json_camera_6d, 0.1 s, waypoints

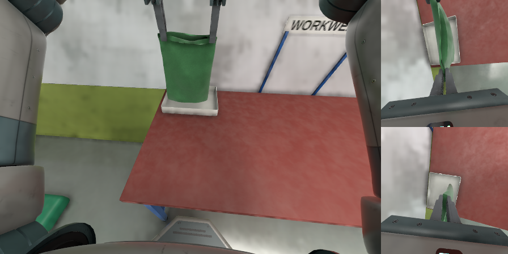R 89 -360 513, 2 48 88, -9 87 -48, 12. L -109 -375 525, 2 48 88, -9 87 -48, 7. Base. Head 5 47. Camera 520, 0 -68 -73
{"right": {"position": [0.089, -0.360, 0.513], "rotation": [0.996, 0.067, -0.063, -0.089, 0.874, -0.478], "gripper": 0.012}, "left": {"position": [-0.109, -0.375, 0.525], "rotation": [0.995, 0.071, -0.064, -0.093, 0.873, -0.479], "gripper": 0.007}, "base": [0.000, 0.000, 0.000], "head": [0.085, 0.819]}

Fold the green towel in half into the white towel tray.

{"right": {"position": [0.094, -0.350, 0.531], "rotation": [0.997, 0.057, -0.056, -0.076, 0.871, -0.485], "gripper": 0.007}, "left": {"position": [-0.109, -0.365, 0.543], "rotation": [0.995, 0.074, -0.066, -0.096, 0.873, -0.478], "gripper": 0.005}, "base": [0.000, 0.000, 0.000], "head": [0.074, 0.817]}
